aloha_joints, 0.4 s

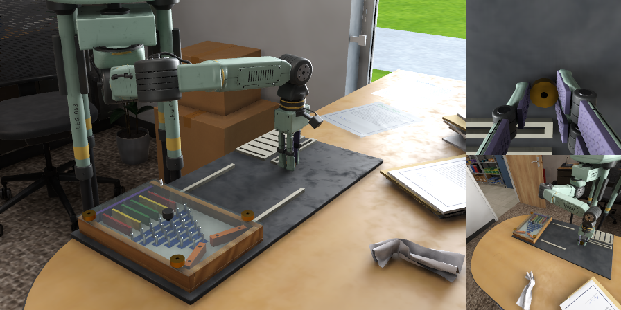R joints -7 107 -92 110 -75 83 77, 443 415 34, 0 0 -100, 62 -79 0, 25. Torso joints 530. Base. Camera 1732 -3 668, -89 18 -42, 21 98 -1
[-0.117, 1.859, -1.600, 1.914, -1.308, 1.447, 1.344, 0.21, 0.530, 0.000, 0.000, 0.000]

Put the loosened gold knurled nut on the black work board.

[-0.116, 1.857, -1.601, 1.915, -1.311, 1.444, 1.343, 0.32, 0.530, 0.000, 0.000, 0.000]
